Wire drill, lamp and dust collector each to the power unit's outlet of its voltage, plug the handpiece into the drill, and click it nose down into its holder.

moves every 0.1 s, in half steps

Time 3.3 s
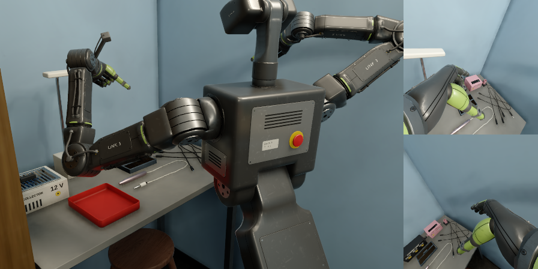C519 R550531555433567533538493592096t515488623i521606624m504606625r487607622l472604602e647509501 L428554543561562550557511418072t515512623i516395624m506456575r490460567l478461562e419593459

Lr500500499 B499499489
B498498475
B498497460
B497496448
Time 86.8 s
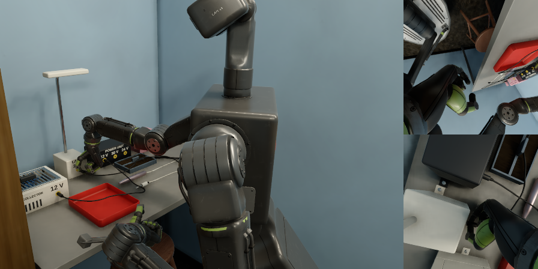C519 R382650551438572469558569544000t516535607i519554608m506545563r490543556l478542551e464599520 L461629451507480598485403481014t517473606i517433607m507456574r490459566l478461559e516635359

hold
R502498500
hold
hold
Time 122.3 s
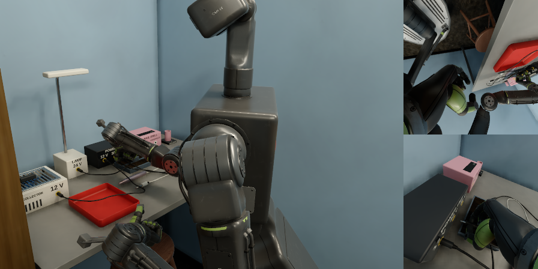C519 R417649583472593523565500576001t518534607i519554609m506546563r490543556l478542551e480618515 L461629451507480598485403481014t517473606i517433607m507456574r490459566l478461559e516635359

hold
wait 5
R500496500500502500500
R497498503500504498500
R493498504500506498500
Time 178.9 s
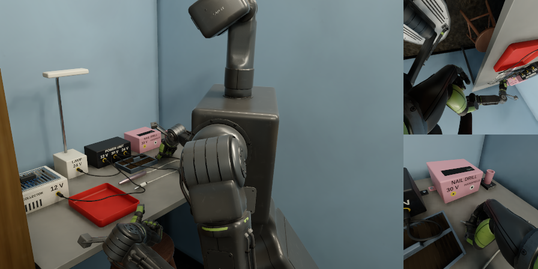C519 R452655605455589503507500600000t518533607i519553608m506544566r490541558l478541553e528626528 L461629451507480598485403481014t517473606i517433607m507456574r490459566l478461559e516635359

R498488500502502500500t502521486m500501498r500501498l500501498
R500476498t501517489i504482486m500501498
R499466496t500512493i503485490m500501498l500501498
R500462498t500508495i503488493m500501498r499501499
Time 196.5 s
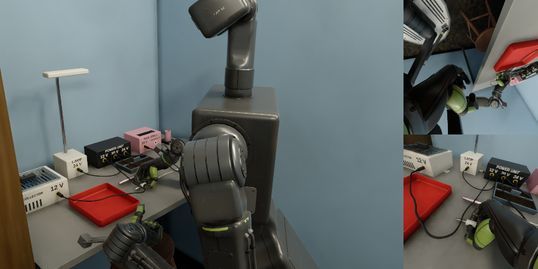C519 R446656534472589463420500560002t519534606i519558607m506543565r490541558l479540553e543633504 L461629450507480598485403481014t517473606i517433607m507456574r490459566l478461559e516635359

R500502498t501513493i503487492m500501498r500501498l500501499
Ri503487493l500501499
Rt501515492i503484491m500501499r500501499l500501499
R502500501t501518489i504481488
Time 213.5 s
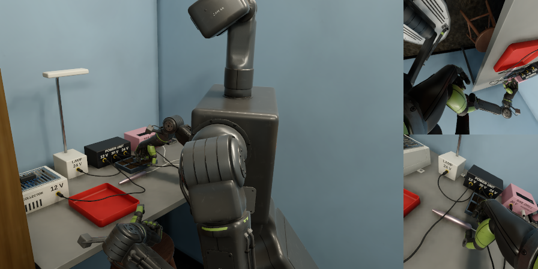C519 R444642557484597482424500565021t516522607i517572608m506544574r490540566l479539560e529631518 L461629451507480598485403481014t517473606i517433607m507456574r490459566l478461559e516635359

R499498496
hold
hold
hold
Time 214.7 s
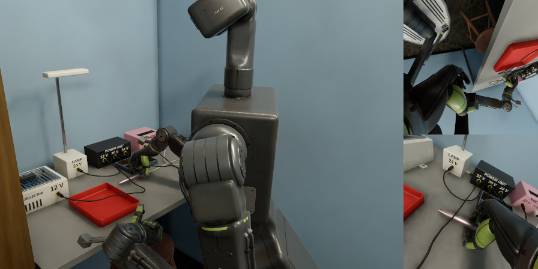C519 R438652553485597482424500565021t516522607i517572608m506544574r490540566l479539560e524634510 L461629451507480598485403481014t517473606i517433607m507456574r490459566l478461559e516635359

R497518497
R500508498
R500502498
hold
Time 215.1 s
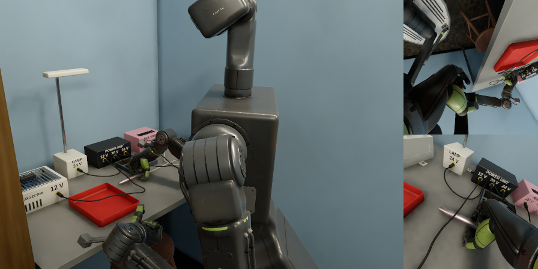C519 R438654553484597482424500565021t516522607i517572608m506544574r490540566l479539560e524634509 L461629451507480598485403481014t517473606i517433607m507456574r490459566l478461559e516635359

hold
hold
hold
R500500500
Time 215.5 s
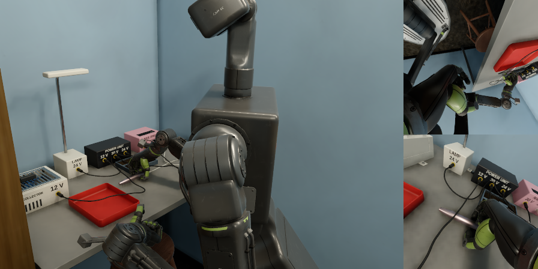C519 R438654553484597482424500565021t516522607i517572608m506544574r490540566l479539560e524634509 L461629451507480598485403481014t517473606i517433607m507456574r490459566l478461559e516635359

R500502500
R500502498
R500502498t501505500i501495500
R500502498498500500500
Ri501495500
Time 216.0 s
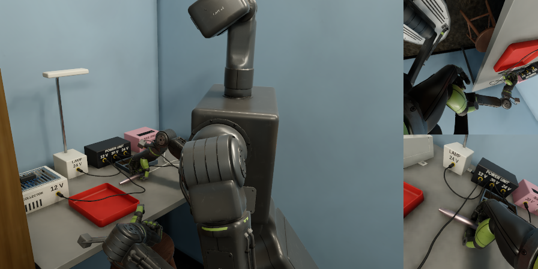C519 R438655553484597482424500565018t517524607i517570608m506544573r490540566l479539560e524634509 L461629451507480598485403481014t517473606i517433607m507456574r490459566l478461559e516635359

Rt500502500i500495500
Ri500495500
Rt500502500i500495500
Rt501503500i501494500
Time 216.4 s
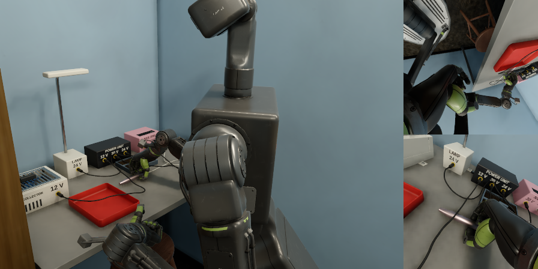C519 R437655553484597481424500565011t517527607i518563608m506544573r490540566l479539560e524634509 L461629451507480598485403481014t517473606i517433607m507456574r490459566l478461559e516635359

Rt501504500i501494500
Rt500504500i500500499
hold
R501502498t500504497i501493496m499500500r500500499l500500499
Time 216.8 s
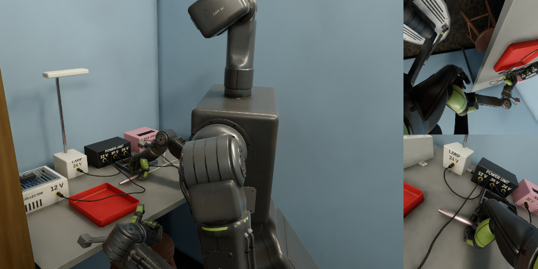C519 R437655553484597481424500565007t518531607i518562608m506544573r490540566l479539560e524634509 L461629451507480598485403481014t517473606i517433607m507456574r490459566l478461559e516635359

Rt501509495i503486494m500500497r500500497l500500497
Rt501514492i503483491l501500497
Ri502485492m500500497r500500497
Rt501515493i501485492m500500497r500500497l501501498
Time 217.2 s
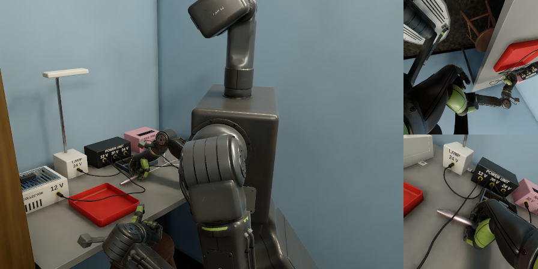C519 R438655553484597481424500565005t519531606i522559608m506544570r490540563l479539557e524634509 L461629451507480598485403481014t517473606i517433607m507456574r490459566l478461559e516635359

Rm500500497l501500498
Rt501515492i499484491m500500497r500500497l500500498
Rm500500497r500500497l500500498
hold
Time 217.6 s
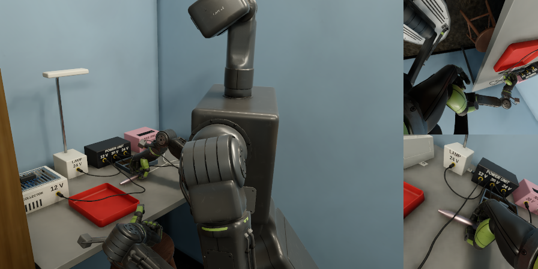C519 R438655552484597481424500565004t517532606i518560608m506544566r490540560l479540554e524634509 L461629450507480598485403481014t517473606i517433607m507456574r490459566l478461559e516635359

Rt503517490i504481488m500500497r500501498l500501498
R504500501t503520488i505478485m500501498r500501498l500501498
R509498502502502500500m500501498
R519496504t503521488r499501499l500501499
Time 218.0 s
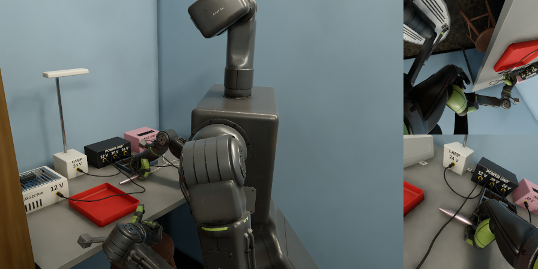C519 R439655553484597482424500565005t519532606i518559608m506545563r491541557l479541552e525635509 L461629451507480598485403481014t517473606i517433607m507456574r490459566l478461559e516635359

R530494505t502519489i505480487r499501499l500501499
R538490505t501514492i504484490m500501499r500501498
R544488502t500510494i502488493m500501498r500501498l500501498
R549488499t500509495i502489494m500501499r500501499l500500499
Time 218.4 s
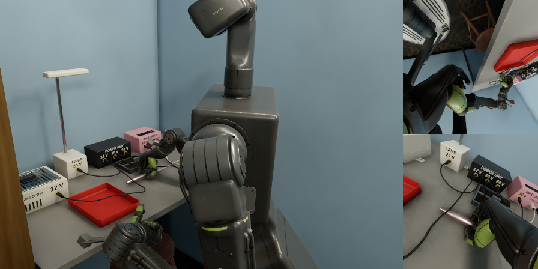C519 R446653554484597482425500566005t519532607i518559608m506546562r490542556l478542551e532634509 L461629451507480598485403481014t517473606i517433607m507456574r490459566l478461559e516635359

R548488495t500510494i503487493r499502500
R545486491t500512493i503485492m500499501
R538484489t500515492i503483490r500501500
R527488492t501517490i502481488
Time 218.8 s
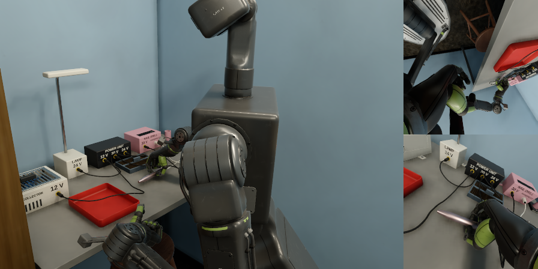C519 R456651553484597482425500566005t518532607i520560609m506545562r490544556l478542550e540634506 L461629451507480598485403481014t517473606i517433607m507456574r490459566l478461559e516635359

R515492494t502519488i503479486
Rt502521486i504478484
hold
R500498498
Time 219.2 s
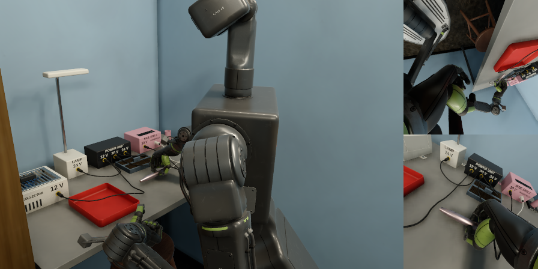C519 R458650552484597482425500566005t519532607i518559609m506545562r490544555l478542550e542633506 L461629451507480598485403481014t517473606i517433607m507456574r490459566l478461559e516635359

hold
R501496498
R507496496499500496500t502522485i506477483
R519494493499500494500
R535490492498500490500
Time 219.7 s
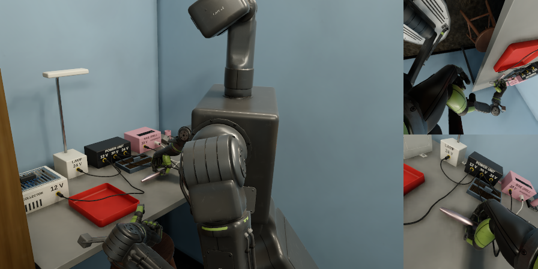C519 R461650551486597481425502566004t519533607i518559609m506545562r490544555l478542550e543633506 L461629451507480598485403481014t517473606i517433607m507456574r490459566l478461559e516635359

R551484490499498486500
R565478495500496482500
R576474500499496480500
R579470512501496477500
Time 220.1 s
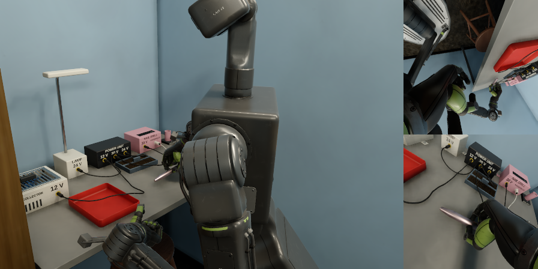C519 R475646551499598481424512564004t519533607i518560609m506545562r490544555l478542550e551630509 L461629451507480598485403481014t517473606i517433607m507456574r490459566l478461559e516635359

R576464525504494474500
R566456538507494476500e522470550
R557452550509494477500e518464559
R541448560513492478500e526444576
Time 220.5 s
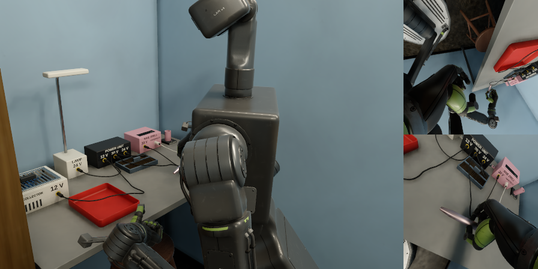C519 R491637559517598486425522562004t519533607i518560609m506545562r490544555l478542550e557623519 L461629451507480598485403481014t517473606i517433607m507456574r490459566l478461559e516635359

R526444568516490480500e521438579
R513442573521490483500
R501444574523488484500
R489448577524486488500
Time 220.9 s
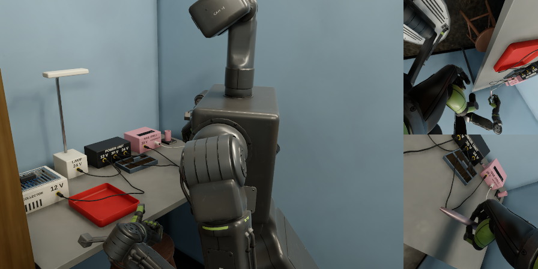C519 R495625575530595502423523559004t519533607i518560609m506545562r490544555l478542550e559611535 L461629451507480598485403481014t517473606i517433607m507456574r490459566l478461559e516635359

R480450579527484492500
R473456578529482493500
R469462575529480493500
R466466572528478495500
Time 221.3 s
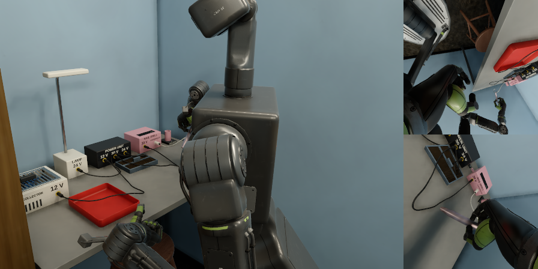C519 R490616593534591525416517552004t519533607i518560609m506545562r490544555l478542550e555602545 L461629451507480598485403481014t517473606i517433607m507456574r490459566l478461559e516635359

R461470571531478499500
R459476569531476499500e483488516
R458480567529476499500
R458482567528478497500
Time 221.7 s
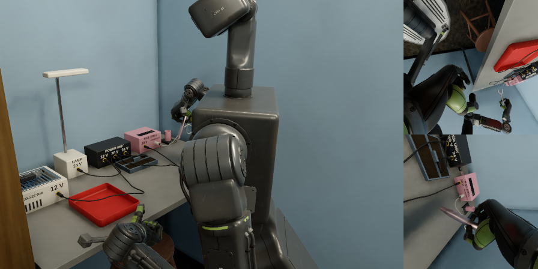C519 R481610610529583548409509540004t519533607i518560609m506545562r490544555l478542550e551598549 L461629451507480598485403481014t517473606i517433607m507456574r490459566l478461559e516635359

R455484570530478495500
R454488573532480495500
R452490577532482495500
R453492579531482493500
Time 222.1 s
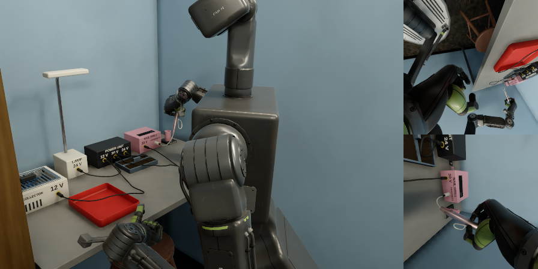C519 R471607627524568569404506527004t519533607i518560609m506545562r490544555l478542550e546591555 L461629451507480598485403481014t517473606i517433607m507456574r490459566l478461559e516635359

R456492582533482492500
R460494583534484494500e471456525
R464498581532484497500t500522485e468460522
R472502572530486495500
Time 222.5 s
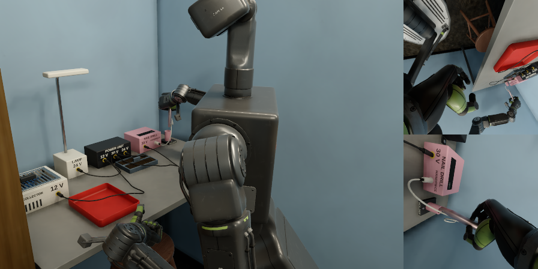C519 R462606647518548586402507517004t519533607i518560609m506545562r490544555l478542550e539582560 L461629451507480598485403481014t517473606i517433607m507456574r490459566l478461559e516635359

R479508560524488496500
R483512543518490498500
R488514529512492499500
R493516514508496500500
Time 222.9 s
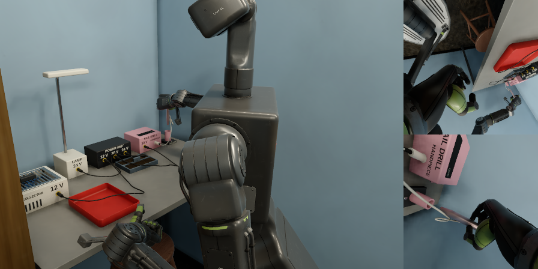C519 R459607657514536592401507512004t519533607i518560609m506545562r490544555l478542550e532581562 L461629451507480598485403481014t517473606i517433607m507456574r490459566l478461559e516635359

R497510503504498501500
hold
R499498496
hold
hold
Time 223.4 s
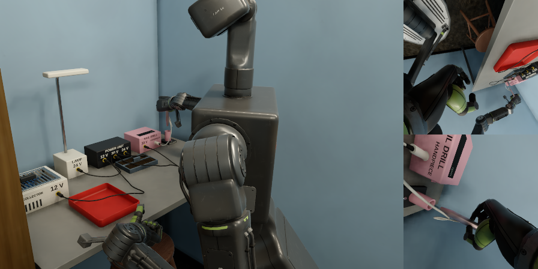C519 R459609659513533593401507511004t519533607i518560609m506545562r490544555l478542550e531583561 L461629451507480598485403481014t517473606i517433607m507456574r490459566l478461559e516635359

hold
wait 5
R503496495
hold
hold
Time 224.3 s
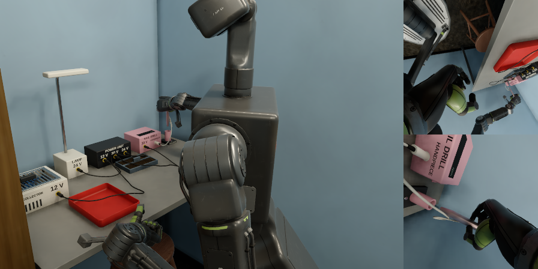C519 R459609659513534593401507511004t519533607i518560609m506545562r490544555l478542550e532583561 L461629451507480598485403481014t517473606i517433607m507456574r490459566l478461559e516635359

R500496498
hold
R500500498
R501504496502500500500
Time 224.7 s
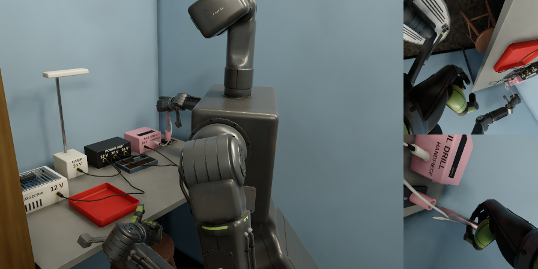C519 R459610659513533593401507511004t519533607i518560609m506545562r490544555l478542550e531583561 L461629451507480598485403481014t517473606i517433607m507456574r490459566l478461559e516635359

R503510495502500501500
R503516495504500501500
R503522495
R501524496502500500500
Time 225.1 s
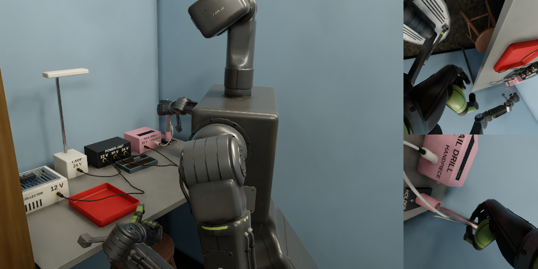C519 R459614659513531594401506511004t519533607i518560609m506545562r490544555l478542550e531588559 L461629451507480598485403481014t517473606i517433607m507456574r490459566l478461559e516635359

R500522498
R500518498
R499512496
R501506496
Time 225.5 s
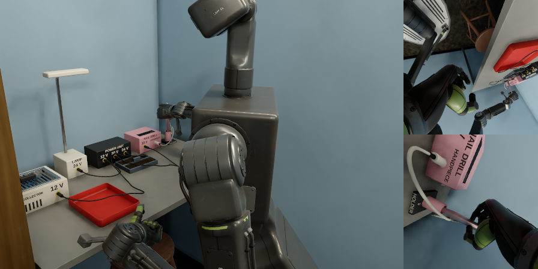C519 R459618659513531594401506511004t519533607i518560609m506545562r490544555l478542550e530591558 L461629451507480598485403481014t517473606i517433607m507456574r490459566l478461559e516635359

R501502498
hold
hold
R499498496
R499504496t501527479i507472476l501500501
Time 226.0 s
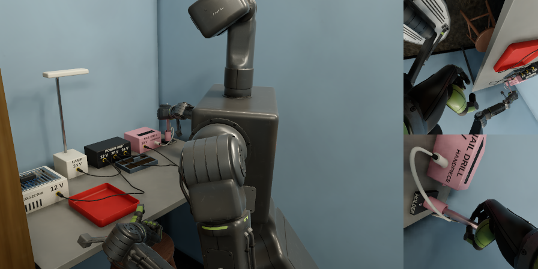C519 R460619659513531594401506511004t519533607i518560609m506545562r490544555l478542550e530591558 L461629451507480598485403481014t517473606i517433607m507456574r490459566l478461559e516635359

R499512496t501529477i507471474
R499516494i507470474
R501518494
R501518496
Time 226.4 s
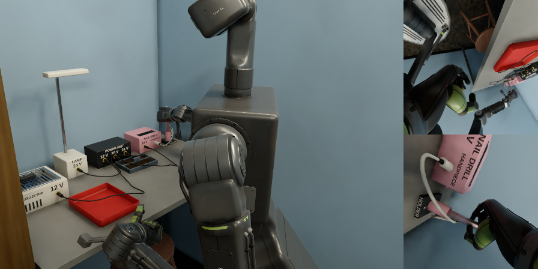C519 R459622659513531594401506511004t518534606i518561609m506545562r490544556l478542551e529594557 L461629451507480598485403481014t517473606i517433607m507456574r490459566l478461559e516635359

R501518496500500500500
R501518496
R501518496
R501512496
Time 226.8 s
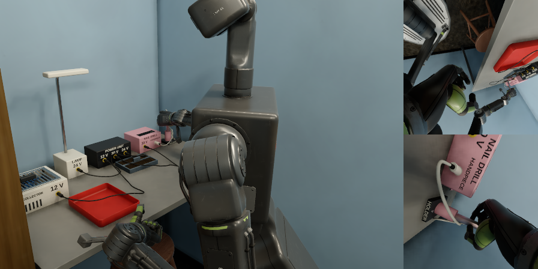C519 R460627659513531594401506511003t518535606i518561609m506545562r490544556l478542551e527597555 L461629451507480598485403481014t517473606i517433607m507456574r490459566l478461559e516635359

R501508496
R503510495500500500500
R503514495
R505520495t503526479i508468473
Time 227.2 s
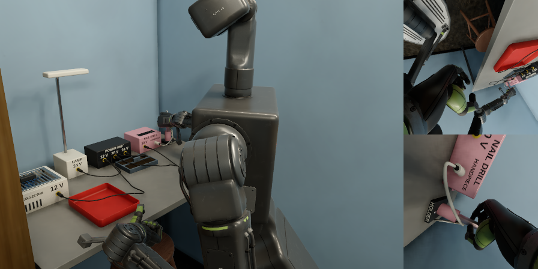C519 R460629659512530595401505511003t517535606i518562609m506545562r490544556l478542551e526598555 L461629451507480598485403481014t517473606i517433607m507456574r490459566l478461559e516635359

R505520495
hold
hold
R502518491t505527479i508468474
hold
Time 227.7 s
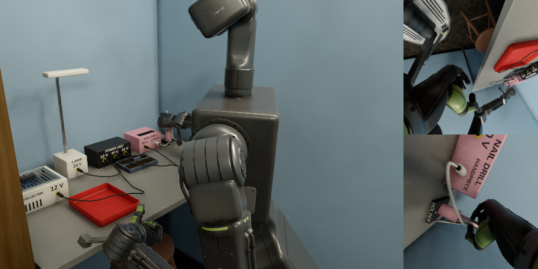C519 R460629659512530595401504511003t517535606i518562609m506545562r490544556l478542551e525599555 L461629451507480598485403481014t517473606i517433607m507456574r490459566l478461559e516635359

hold
R501512494
R501506496
R499500496
R498494499
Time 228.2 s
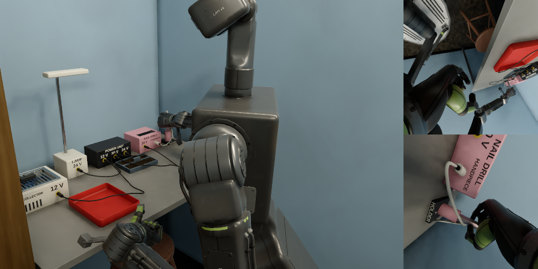C519 R460629659512531594401505511003t517535606i518562609m506545562r490544556l478542551e526598555 L461629451507480598485403481014t517473606i517433607m507456574r490459566l478461559e516635359

hold
R499494496
hold
hold
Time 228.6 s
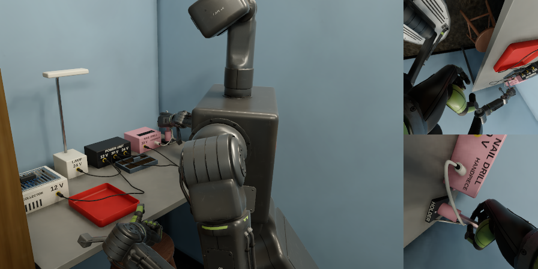C519 R460629659513531594401506511003t518535606i518562609m506545562r490544556l478542551e526597555 L461629451507480598485403481014t517473606i517433607m507456574r490459566l478461559e516635359

Rt502515491i504481489
Rt499500500i500499500
Rt500498500i500502500
Rt499496500i499505500
Rt499493500i499507499m500499503r500499502l500499501
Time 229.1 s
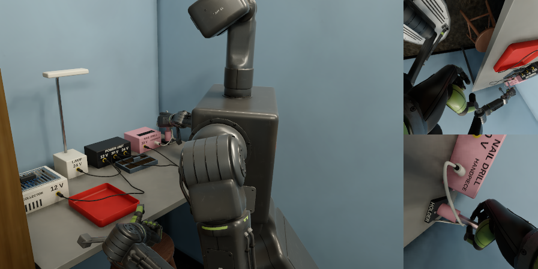C519 R460629659513531594401506511006t518533607i518563609m506545562r490544556l478542551e526597555 L461629451507480598485403481014t517473606i517433607m507456574r490459566l478461559e516635359

Rt499493500m500499507r500496504l501497503
Rt500497500i500501499m500498507r500499504l500499504
Rm500499507r500497504l500499503
R499496496t499490501i499510500m500500505r500500506l500501504
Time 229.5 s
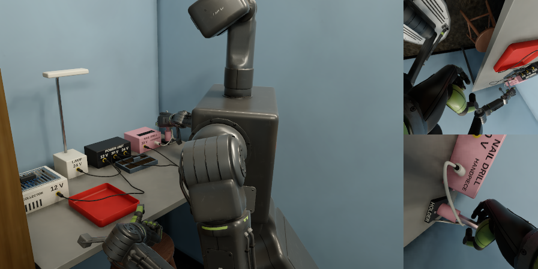C519 R460629659512531594401506511014t517526607i517568608m506543569r490541560l478540554e526597555 L461629451507480598485403481014t517473606i517433607m507456574r490459566l478461559e516635359

R500494490t497483509i498516509m500501504l501499504
R499494480t497484510l501499504
R497494472i499508508r500500502
R495488460t499496503i500503503
